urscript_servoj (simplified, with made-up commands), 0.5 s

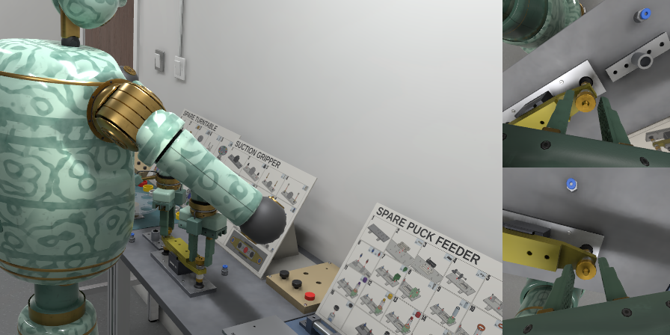R joints 49 38 -79 122 88 -113 -81, 308 -132 88, 0 0 -100, 30 -95 0, 34. L joints 88 18 -121 109 92 -72 63, 344 65 88, 0 0 -100, 82 58 0, 34. Torso joints 407. Base. Camera -520 -1181 741, 65 70 -30, 75 -66 7
right: servoj([0.8470, 0.6630, -1.3840, 2.1249, 1.5292, -1.9715, -1.4116])
right: rq_move(175)
left: servoj([1.5420, 0.3142, -2.1159, 1.9088, 1.6037, -1.2614, 1.0986])
left: rq_move(175)
set_torso([0.407])
set_base([0.000, 0.000, 0.0000])

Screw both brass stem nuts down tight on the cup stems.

right: servoj([0.8583, 0.6664, -1.3995, 2.1278, 1.5242, -1.9566, -2.4788])
right: rq_move(254)
left: servoj([1.5503, 0.3125, -2.1258, 1.9072, 1.6091, -1.2430, 2.1592])
left: rq_move(254)
